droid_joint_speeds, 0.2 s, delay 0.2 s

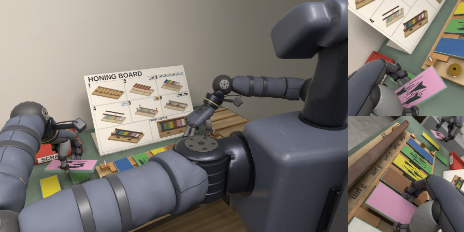R joints 93 13 -89 89 114 -61 -38, 440 110 39, 0 0 -100, -32 95 0, 45, tips 15 16 124, 23 76 125, 6 76 125, -10 42 56, -22 42 51. L joints 87 116 -79 113 106 -62 -19, 346 525 68, 0 -1 -100, -97 24 0, 45, tips 15 -17 124, 24 -77 125, 6 -77 125, -10 -43 56, -22 -41 51. Torso joints 577. Base. Camera -305 355 496, 89 -18 -41, -20 -98 1

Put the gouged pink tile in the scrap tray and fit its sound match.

[0.00, 0.00, 0.00, 0.01, 0.00, 0.00, 0.01, 0.69, 0.000, 0.000, 0.000, 0.000, 0.000, 0.000, 0.000, 0.000, 0.000, 0.000, 0.000, 0.000, 0.000, 0.000, 0.000, -0.20, -0.72, 0.22, -0.71, -0.55, -0.02, 0.66, 0.69, 0.000, 0.000, 0.000, 0.000, 0.000, 0.000, 0.000, 0.000, 0.000, 0.000, 0.000, 0.000, 0.000, 0.000, 0.000, 0.000, 0.000, 0.000, 0.00]
